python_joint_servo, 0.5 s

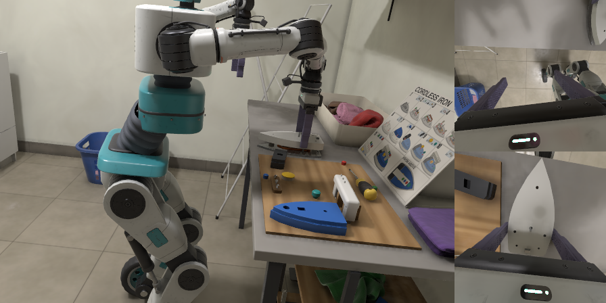R joints 100 -1 -114 70 -71 72 76, 493 32 47, 0 -1 -100, 18 98 -1, 111. L joints 111 85 -84 128 -71 109 -133, 300 356 211, 0 0 -100, 0 -100 0, 128. Torso joints 301. Base. Camera 24 -1151 451, 16 92 -36, 99 -14 10
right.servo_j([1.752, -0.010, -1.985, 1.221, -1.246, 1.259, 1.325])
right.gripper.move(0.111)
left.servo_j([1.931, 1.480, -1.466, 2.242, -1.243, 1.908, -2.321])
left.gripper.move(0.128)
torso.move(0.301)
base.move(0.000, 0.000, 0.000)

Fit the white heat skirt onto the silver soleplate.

right.servo_j([1.734, -0.014, -1.995, 1.216, -1.257, 1.243, 1.327])
right.gripper.move(0.101)
